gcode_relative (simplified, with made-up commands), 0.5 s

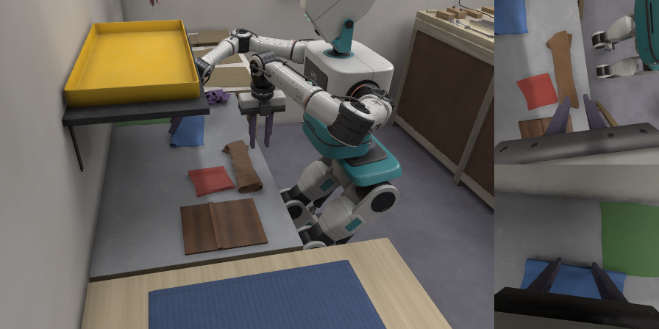R 629 -197 26, 45 -6 -89, -13 -99 0, 75. L 382 184 141, 0 -7 -100, -100 2 0, 33. Base. Camera 657 1172 756, -19 -80 -56, -97 22 1

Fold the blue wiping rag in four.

T1 G91 G1 X1.0 Y0.4 Z-7.2 A0.0 B0.0 C0.0 S67.6
